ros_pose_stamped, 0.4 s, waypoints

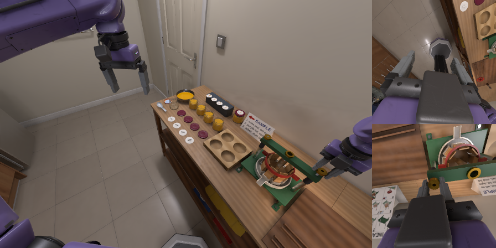R 404 -457 247, 0 0 -100, 76 66 0, 29. L 494 228 482, 0 0 -100, 0 -100 0, 94. Base. Camera 131 9 708, 70 8 -71, 11 -99 0
right_pose: {position: {x: 0.4038, y: -0.4567, z: 0.2468}, orientation: {x: 0.415, y: 0.910, z: -0.002, w: 0.000}}
right_gripper: {position: 0.0289}
left_pose: {position: {x: 0.4937, y: 0.2276, z: 0.4824}, orientation: {x: -1.000, y: 0.000, z: 0.000, w: 0.000}}
left_gripper: {position: 0.0940}
base: {forward: 0.0000, left: 0.0000, turn_left: 0.000}

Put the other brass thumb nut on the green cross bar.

right_pose: {position: {x: 0.4029, y: -0.4568, z: 0.2380}, orientation: {x: 0.416, y: 0.909, z: 0.003, w: 0.002}}
right_gripper: {position: 0.0189}
left_pose: {position: {x: 0.4942, y: 0.2271, z: 0.4816}, orientation: {x: -1.000, y: 0.000, z: 0.000, w: 0.000}}
base: {forward: -0.0001, left: 0.0000, turn_left: 0.000}
